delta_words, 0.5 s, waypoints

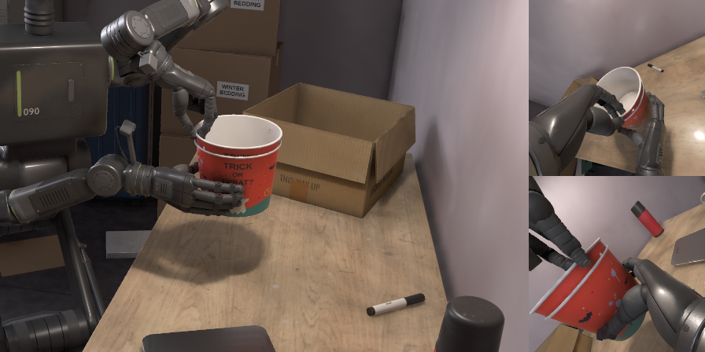R -34 547 1277, 86 4 51, 51 -1 -86, 96, tips 16 -24 117, 22 116 117, 5 115 120, -11 111 120, -28 109 99. L -88 452 1266, 14 99 4, -95 14 -29, 0, tips 15 -39 124, 25 -52 125, 6 -51 125, -10 -43 56, -22 -41 51. Camera 1556, 3 39 92, 100 -9 0

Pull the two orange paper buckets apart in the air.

R right 2 down 9 away 1 tipaway 0t491522506i500484505m500489502r499492502l500500500 L left 2 up 8 near 1 tipaway 0t502468484i494515493m499515491r500500500l500500500
